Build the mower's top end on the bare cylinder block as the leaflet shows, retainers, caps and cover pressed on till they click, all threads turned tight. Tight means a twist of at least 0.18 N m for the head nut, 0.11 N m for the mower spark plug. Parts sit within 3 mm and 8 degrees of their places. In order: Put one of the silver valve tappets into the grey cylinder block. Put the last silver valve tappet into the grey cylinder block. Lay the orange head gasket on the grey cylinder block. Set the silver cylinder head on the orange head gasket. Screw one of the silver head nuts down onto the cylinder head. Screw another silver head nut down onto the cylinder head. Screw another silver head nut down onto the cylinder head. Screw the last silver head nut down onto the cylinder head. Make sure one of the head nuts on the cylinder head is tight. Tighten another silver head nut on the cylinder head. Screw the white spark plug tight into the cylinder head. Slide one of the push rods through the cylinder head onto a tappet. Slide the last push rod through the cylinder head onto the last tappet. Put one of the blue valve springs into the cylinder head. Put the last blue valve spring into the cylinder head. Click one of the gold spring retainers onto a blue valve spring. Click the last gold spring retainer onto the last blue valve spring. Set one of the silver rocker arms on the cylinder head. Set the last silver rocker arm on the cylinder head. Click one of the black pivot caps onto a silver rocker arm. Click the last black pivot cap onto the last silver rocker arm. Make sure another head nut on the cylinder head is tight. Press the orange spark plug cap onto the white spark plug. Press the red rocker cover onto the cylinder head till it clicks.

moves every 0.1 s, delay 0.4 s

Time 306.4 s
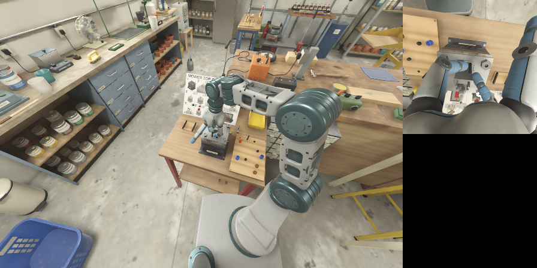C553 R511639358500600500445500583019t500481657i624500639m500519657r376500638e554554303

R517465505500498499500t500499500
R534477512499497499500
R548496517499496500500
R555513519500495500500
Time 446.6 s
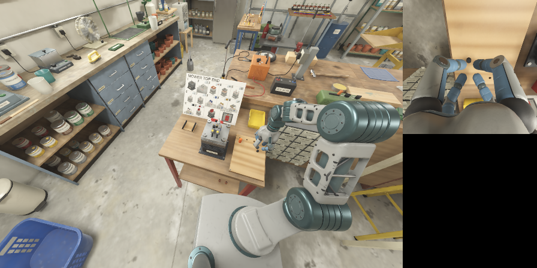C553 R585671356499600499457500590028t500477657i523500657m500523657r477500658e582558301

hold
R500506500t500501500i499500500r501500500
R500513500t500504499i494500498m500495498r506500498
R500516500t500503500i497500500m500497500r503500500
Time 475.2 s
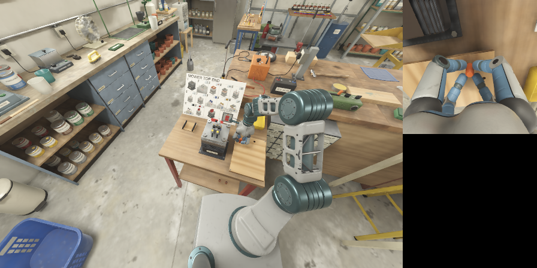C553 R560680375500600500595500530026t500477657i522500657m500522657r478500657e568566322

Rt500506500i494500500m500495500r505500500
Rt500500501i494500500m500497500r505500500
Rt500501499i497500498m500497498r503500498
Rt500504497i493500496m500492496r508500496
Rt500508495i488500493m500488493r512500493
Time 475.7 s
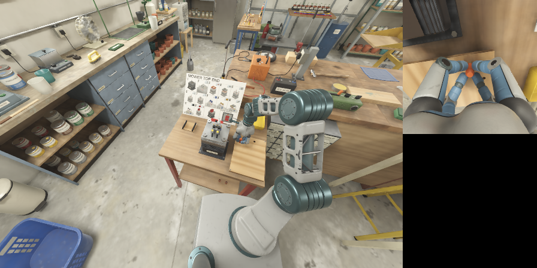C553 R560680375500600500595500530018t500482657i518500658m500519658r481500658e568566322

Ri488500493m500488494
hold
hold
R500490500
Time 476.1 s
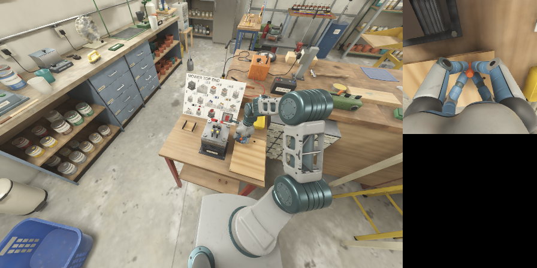C553 R560680375500600500595500530015t500484657i517500658m500518658r483500658e568565322

R499479500
R497466500500498500500e502489483
R495456501500496500500e502487479
R489447501500496500500
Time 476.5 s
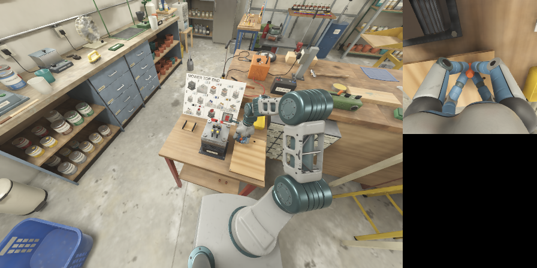C553 R560680374500600500595500530014t500484656i516500657m500517657r483500657e568565322

R482444502500495500500
R476445503499495500500
R471446504499495500500
R465449505499495500500
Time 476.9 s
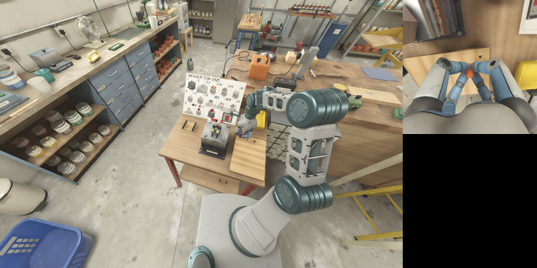C553 R559663375500600501594500533014t500484656i516500657m500517657r483500657e569560316

R461453505499495499500
R457457505499496499500
R454462505500497500500
R455477505
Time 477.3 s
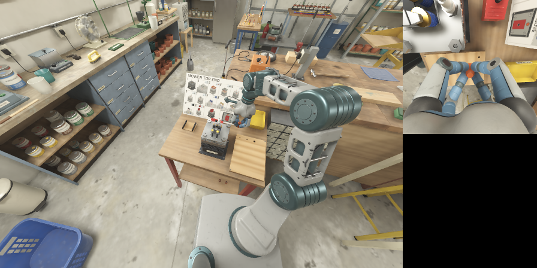C553 R548640376499600501592500540014t500484656i516500657m500517657r483500657e566555309

R460494505
R475509504
R491515501
R499511500
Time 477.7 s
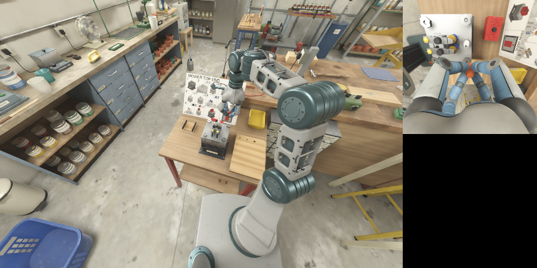C553 R530622378500600501589500545014t500484656i516500657m500517657r483500657e558553310

hold
hold
hold
hold
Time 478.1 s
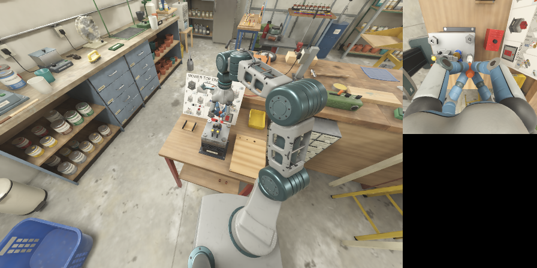C553 R521625379500600500589500545014t500484656i516500657m500517657r483500657e552554314

R500502500500500499500
R499505500500500497500
R499506499
R499505499
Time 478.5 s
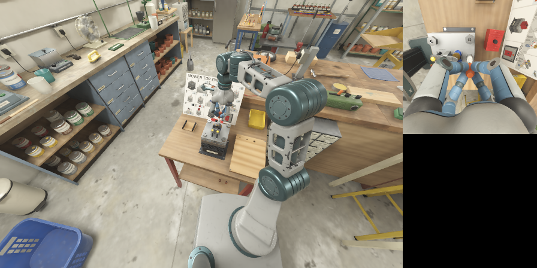C553 R521626379500600500589500545014t500484656i516500657m500517657r483500657e552554314

R501505500
R500505500
R500505500e502504502
R500505500
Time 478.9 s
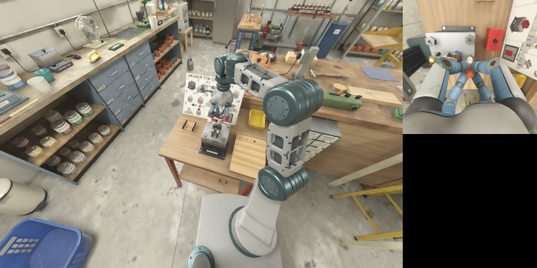C553 R521628379503600500589498545014t500484656i516500657m500517657r483500657e551555314

R501505500
R499505500
R500505500
R501505500
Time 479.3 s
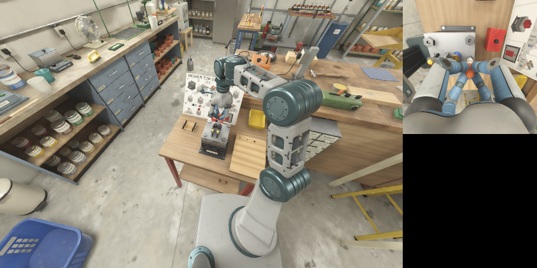C553 R521630379503600500589498545014t500484656i516500657m500517657r483500657e551555315

R500505500
R500505500t500506498i489500495m499488494r512500494
R500505500
R500505500
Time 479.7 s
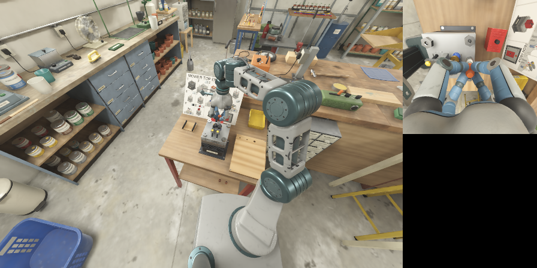C553 R521632379503600500589498545014t500484656i516500657m500517657r483500657e551556315

R500503500
R500500500
hold
hold
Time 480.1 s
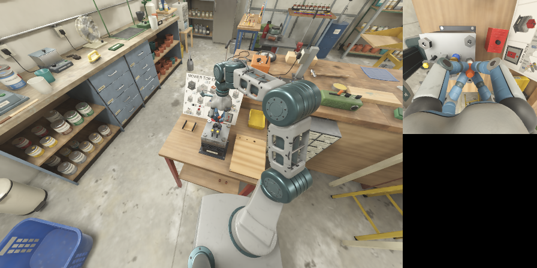C553 R521634379503600500589498545014t500484657i516500657m500517657r483500657e551556316

hold
hold
hold
hold
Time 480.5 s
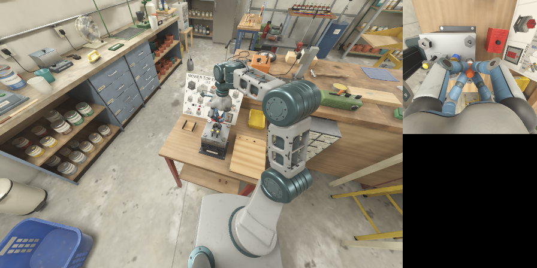C553 R521634379503600500589498545014t500484657i516500657m500517657r483500657e551556316

R500503500t500515492i476500486m499475485r525500485
R500505500t500526482i460500469m500460468r540500468
R500507500t500533474i452500455m500451454r548500454
R501508500r548500454
R501509500t500531477m500451453
R501509500i454500457
R501509501t500531476i454500455m500451454r548500455
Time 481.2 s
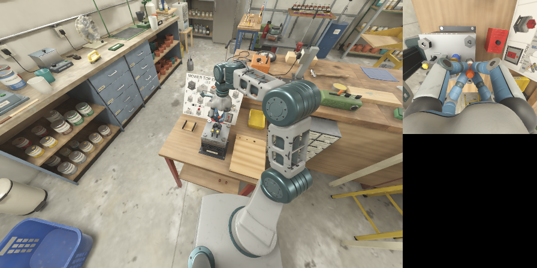C553 R521635379502600501589498545012t500485656i515500657m500517657r484500657e551556316

hold
hold
R501504500t500517489i472500481m500471481r528500481
R501501500t500499500i500500501m500499500r501500500
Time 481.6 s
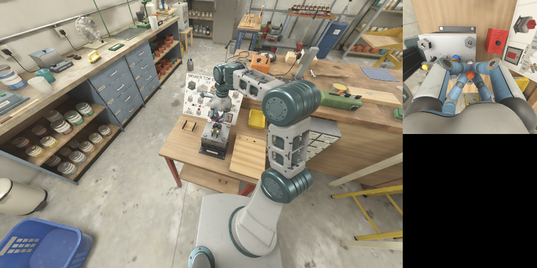C553 R520635380503600501589497545011t500487655i514500656m500517657r484500656e551556316

R502500501t500498500i502500500m500502500r498500500
Rt500497500i504500500m500504500r496500500
Ri502500499
hold
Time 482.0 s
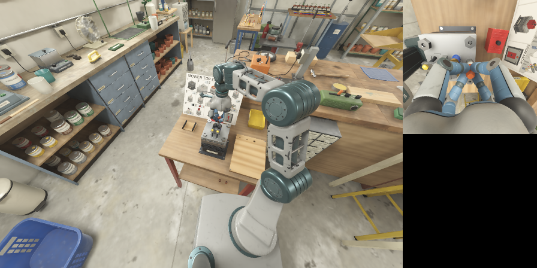C553 R520635379503600501589497545012t500487655i514500656m500518657r484500656e550556316

R500500500
hold
Rt500497500i504500500m500502500r498500500
Rt500494501i505500501r497500500
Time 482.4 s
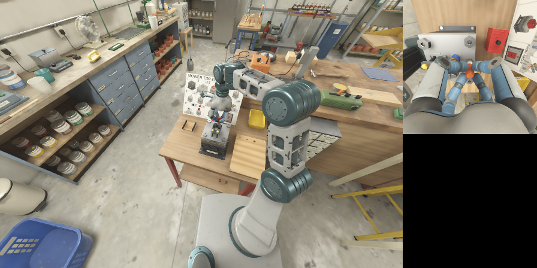C553 R521635379503600500589498545020t500482655i518500656m500521657r480500657e551556316

Rt500493502i505500501m500502500r497500501
Rt500496502r497500501
Rm500501500
Ri502500500
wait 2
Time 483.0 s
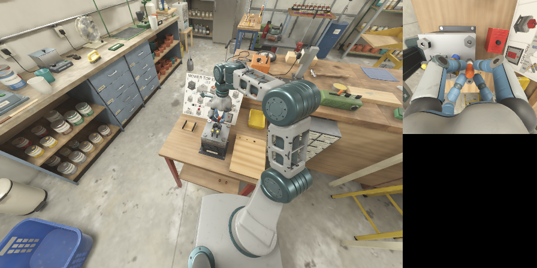C553 R521635379503600500589498545027t500477656i522500657m500523657r477500657e551556316

R500489500
R500478502
R501474514
R501481529499501500500
R501507541499501501500
R501533546500501501500
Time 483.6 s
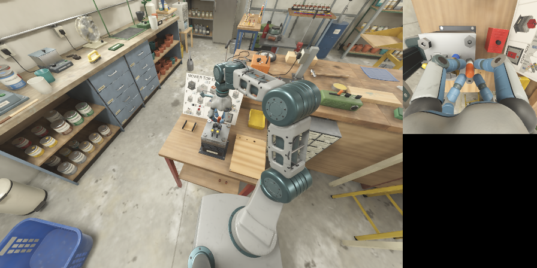C553 R521634379503600500589498545030t500476657i525500657m500524657r476500657e551556315

R503549544
R502555537501501501500
R500556526501501501500
R501553516501501501500e499524518
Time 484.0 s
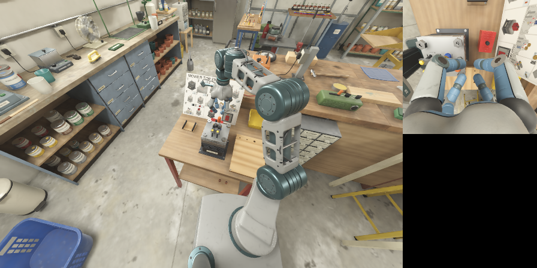C553 R521628390502600500590499544030t500476657i525500657m500524657r475500657e548559324

R500542507e501518510
R501528502
R500514500
hold
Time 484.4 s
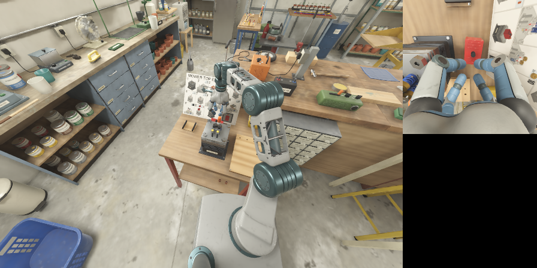C553 R522649405501600499590500543030t500476657i525500657m500524657r475500657e544571338

R500501500
hold
R500501499r501500500
R499506499t500504498i495500498m500494498r506500497
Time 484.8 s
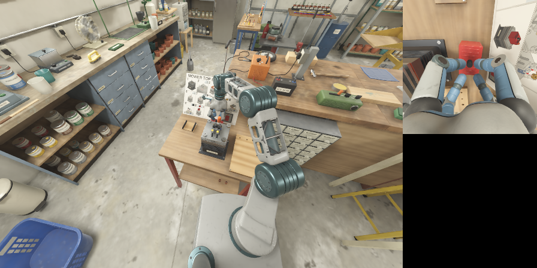C553 R522662407500600500590500543030t500476657i525500657m500524657r475500657e544577342

R500512500t500503500i497500500m500497500r503500500
R500516500t500504498i494500497m500493497r507500497
R500516500t500501501i499500501m500500501r500500501
R500512499t500503499i495500498m500494498r505500498
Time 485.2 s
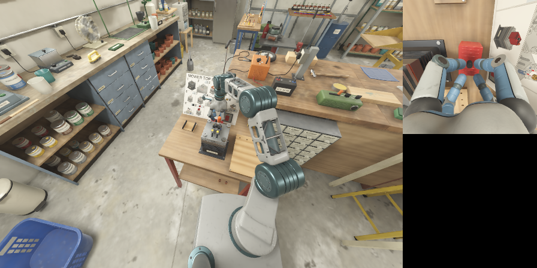C553 R522663407500600500590500543030t500476657i525500657m500524657r476500658e544577342

R500508500t500499501i501500502m500502502r498500502
Rt500504499i495500498m500494498r506500498
Rt500508496i487500494m500487493r514500493
Rt500512494i482500490m500482490r518500490
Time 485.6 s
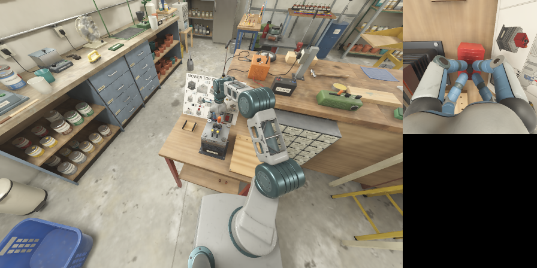C553 R522669407500600500590500543021t500480656i520500655m500519656r481500656e543579343

Rt500512493i481500489m500480488r520500488
hold
R500500500m500480488
Rt500510495
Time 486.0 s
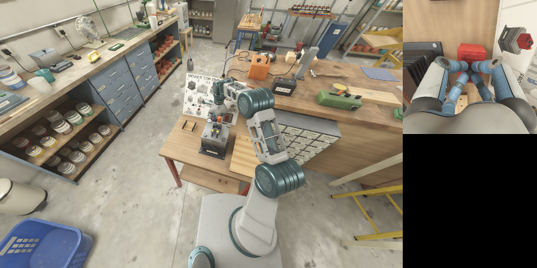C553 R522671407500600500590500543013t500483655i516500655m500516655r485500655e543579344

Ri482500489
hold
R500499500
R500491500500496500500
R500481500500491500500
R500474500500480500500
R500471499500468500500
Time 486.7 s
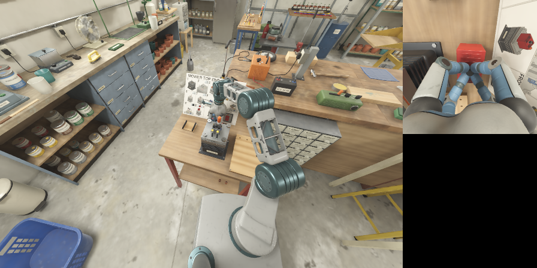C553 R522671407500600500590500543010t500486654i515500654m500514654r486500654e543579344

R500469499500460500500
R500469499500455500500
R500470499500453500500e503497496
R500470498499453500500
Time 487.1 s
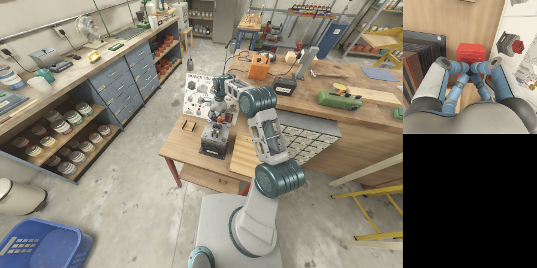C553 R522663407500600500579500561010t500486654i515500654m500514654r486500654e544577342

R500469497499453500500
R499467496500453500500
R499462494500457500500
R499454491500464500500
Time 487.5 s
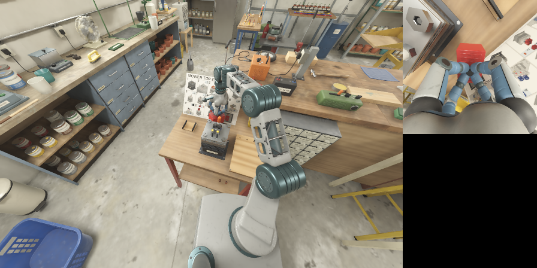C553 R522650407500600500524500597010t500486654i515500654m500514654r486500654e545573339

R498447486500479499500e497484488
R497443481500492499500e492477484
R496443475e489471478
R495447468e492473474
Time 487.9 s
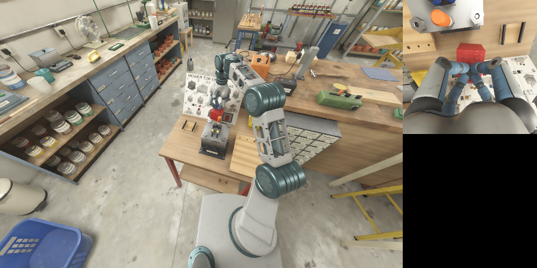C553 R521634405499600500460500592010t500486654i515500654m500514654r486500654e546570337

R494454459
R495462453499501500500
R494478446r520501488
R492496445
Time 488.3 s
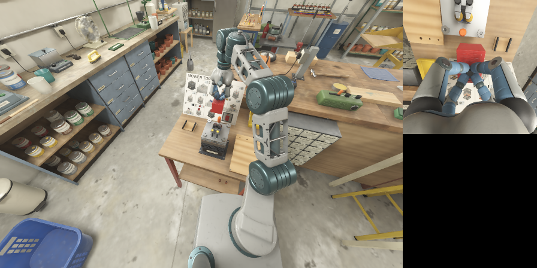C553 R520610396500600501448499585010t500486654i515500654m500514654r486500654e543560329

R494517456
R497533472
R499534487
R500523495
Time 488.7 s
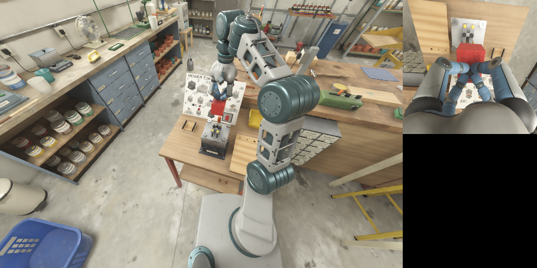C553 R517598375500600501448499585010t500486654i515500654m500514654r486500654e546552314

R499511498
hold
hold
hold
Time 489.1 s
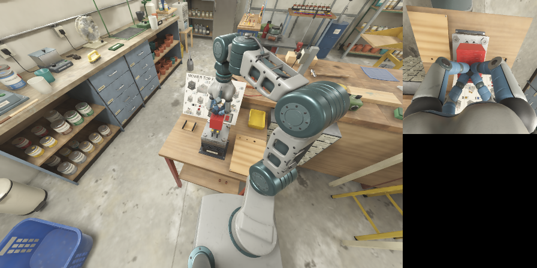C553 R516609364500600500448500586010t500486654i515500654m500514654r486500654e551549302

R501503500501501500500
R501507499501502500500
R500511499
R500514500
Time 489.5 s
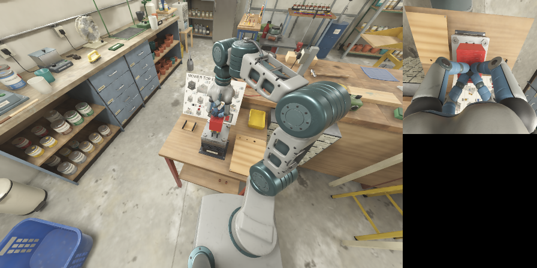C553 R516611364500600500449500586010t500486654i515500654m500514654r486500654e552549302

R500517500
R500517499
R500516499t500509496i481501489r520501488
R500515500
